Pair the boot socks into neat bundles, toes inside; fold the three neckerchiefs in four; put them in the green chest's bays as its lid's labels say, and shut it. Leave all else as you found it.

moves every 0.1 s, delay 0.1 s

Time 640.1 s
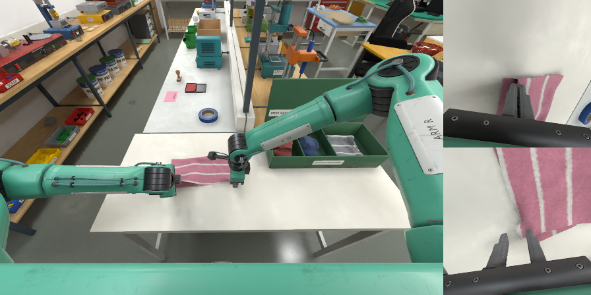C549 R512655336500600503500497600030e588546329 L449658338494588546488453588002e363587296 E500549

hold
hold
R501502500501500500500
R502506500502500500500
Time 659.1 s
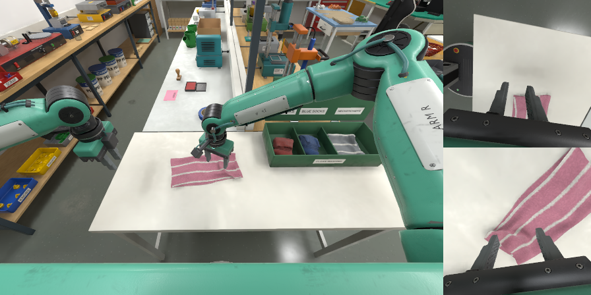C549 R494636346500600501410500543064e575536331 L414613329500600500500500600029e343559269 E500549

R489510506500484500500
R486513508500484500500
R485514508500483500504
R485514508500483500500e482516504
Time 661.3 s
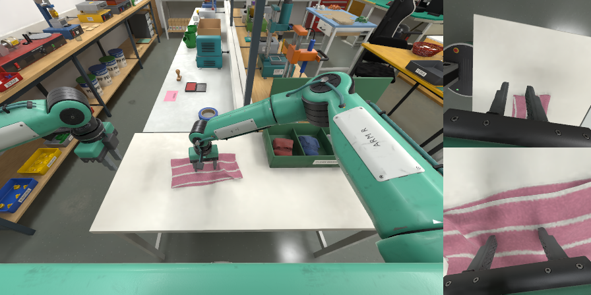C549 R481658355500600500401500485071e560557334 L414614329501600500500500600029e343559269 E500549

R501503499
R501503499500500500497
hold
hold
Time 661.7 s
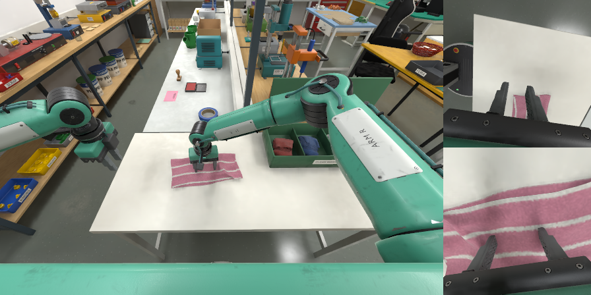C549 R481659355500600500401500485068e559557334 L414614329501600500500500600029e343559269 E500549

hold
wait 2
R501503499500500501503
hold
hold
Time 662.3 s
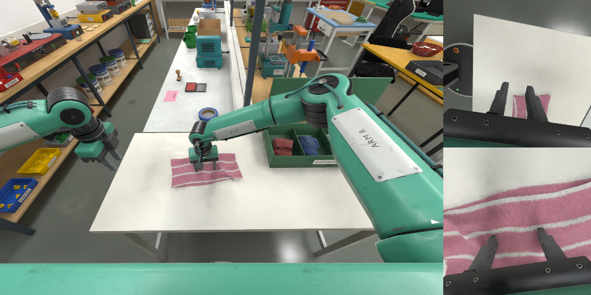C549 R481659355499600500401500485071e560557334 L414614330501600500500500600029e343559269 E500549

R501503498500500500497
hold
hold
hold
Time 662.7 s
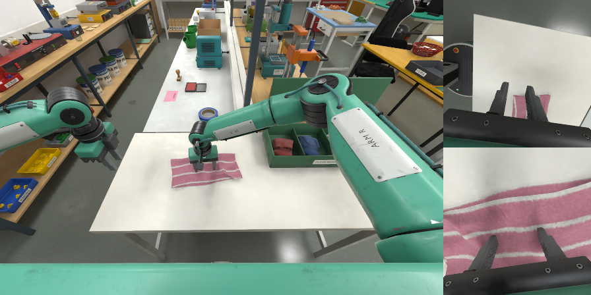C549 R481659355500600500401500485068e559557334 L414614329501600500500500600029e343559269 E500549

hold
R502503499500500501497
hold
hold
hold
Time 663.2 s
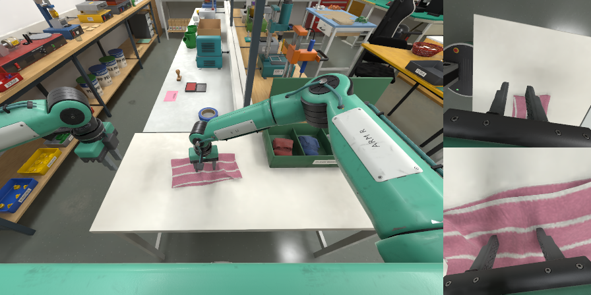C549 R481659355499600500401500485065e560557334 L414614330501600500500500600029e343559269 E500549

R501503499500500500494
hold
hold
hold
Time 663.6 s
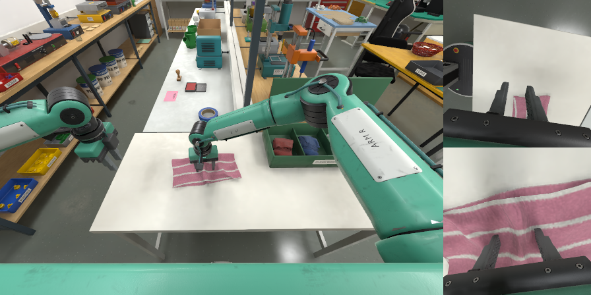C549 R481659355500600500401500485059e559557334 L414614330500600500500500600029e343559269 E500549

R501503498500500501495
hold
hold
R501502498
R501503498500500500495
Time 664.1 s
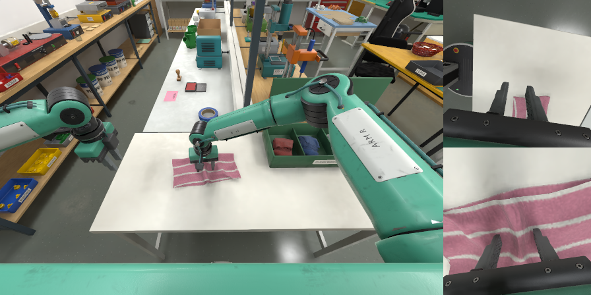C549 R481659355500600501401500485054e560557334 L414614329501600500500500600029e343559269 E500549

hold
hold
hold
R501503498499500501494
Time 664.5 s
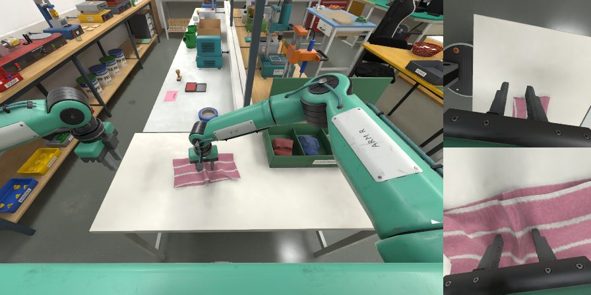C549 R481659355500600501401500485049e559557334 L414614329501600500500500600029e343559269 E500549

hold
R501503499500500500500
hold
R501502498500500500496
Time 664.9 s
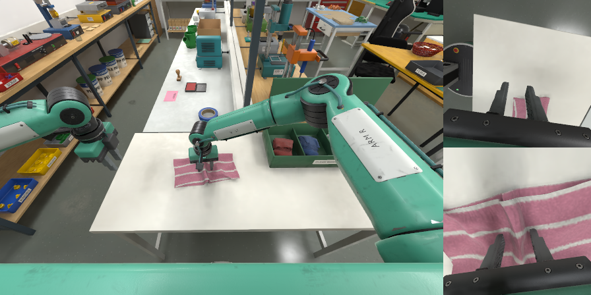C549 R481659355500600500401500485043e559557334 L414614329501600500500500600029e343559269 E500549

hold
R502503499
hold
R501503498500500501494
hold
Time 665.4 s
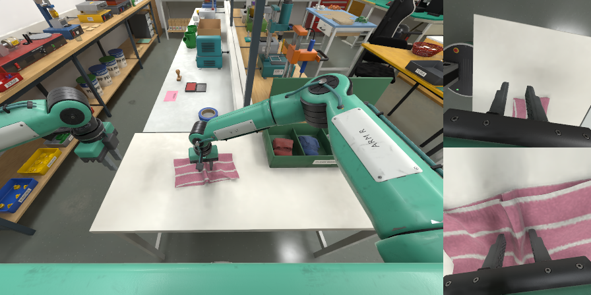C549 R481659355500600500401500485034e560557334 L414614329501600500500500600029e343559269 E500549

hold
hold
R501503498500500500495
hold
